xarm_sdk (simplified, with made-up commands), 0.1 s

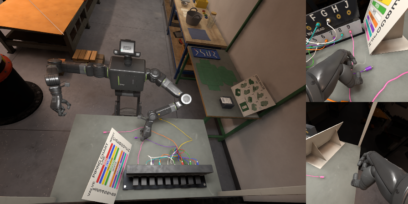R 374 -372 1163, 7 36 -93, 98 -17 1, 15, tips 17 26 106, 17 68 108, 7 43 74, -10 40 66, -22 39 60. L 430 142 893, 3 -35 -94, -100 -7 0, 14, tips 17 -26 107, 17 -68 108, 6 -43 74, -10 -41 66, -21 -39 59. Base. Camera 867 60 2057, -56 14 -81, 3 99 15
right.set_servo_cartesian([373.8, -371.5, 1163.0, 179.7, -21.2, 80.1])
right.set_gripper_position(128)
right.move_thumb(17.0, 26.1, 106.2)
right.move_index(17.3, 68.0, 108.0)
right.move_middle(6.7, 43.2, 73.8)
right.move_ring(-10.0, 40.5, 66.5)
right.move_little(-21.6, 38.7, 59.8)
left.set_servo_cartesian([429.5, 141.6, 893.4, -179.7, -20.7, -86.1])
left.set_gripper_position(127)
left.move_thumb(16.9, -26.1, 106.6)
left.move_index(17.5, -67.5, 107.9)
left.move_middle(6.5, -43.4, 74.0)
left.move_ring(-10.2, -40.5, 65.6)
left.move_little(-21.3, -38.8, 59.3)
base.move(0.0, 0.0, 0.0)

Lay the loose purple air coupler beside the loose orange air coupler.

right.set_servo_cartesian([373.8, -371.4, 1162.9, 179.7, -21.2, 80.1])
right.set_gripper_position(131)
right.move_thumb(17.0, 26.0, 106.2)
right.move_index(17.4, 68.6, 107.7)
right.move_middle(6.7, 43.6, 73.1)
right.move_ring(-10.1, 40.6, 65.9)
right.move_little(-21.4, 38.6, 59.7)
left.set_servo_cartesian([429.4, 138.4, 890.6, -179.7, -20.6, -85.9])
left.set_gripper_position(132)
left.move_thumb(16.9, -25.1, 106.9)
left.move_index(18.0, -67.9, 107.7)
left.move_middle(6.5, -43.4, 74.1)
left.move_ring(-10.3, -40.5, 65.0)
left.move_little(-21.2, -38.9, 58.6)
base.move(0.0, -0.1, 0.0)
